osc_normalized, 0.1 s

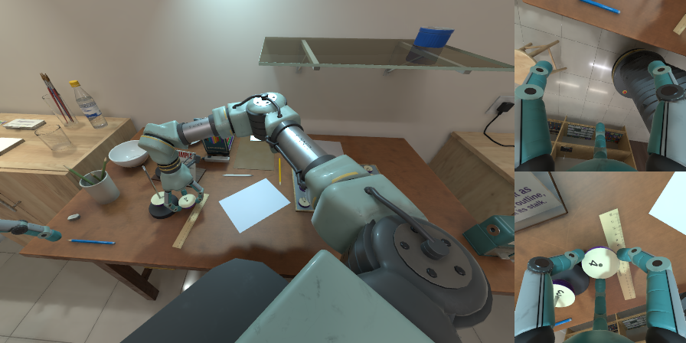R 548 -142 37, -2 -3 -100, -98 22 1, 55, tips 0 -35 146, 32 18 146, -30 18 147. L 479 201 210, 0 0 -100, 0 -100 0, 142, tips 0 82 147, 71 -41 147, -71 -41 147. Base. Head -41 43. Camera 89 -54 548, 55 -48 -69, -66 -75 0

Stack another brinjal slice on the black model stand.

[-0.002, -0.007, 0.081, 0.017, -0.021, -0.081, 0.44, 0.000, 0.000, 0.000, 0.000, 0.000, 0.000, 0.000, 0.000, 0.000, 0.000, 0.000, 0.000, 0.000, 0.000, 0.000, -1.00, 0.000, 0.000, 0.000, 0.000, 0.000, 0.000, 0.000, 0.000, 0.000, 0.000, 0.000, 0.000, 0.000, 0.000]
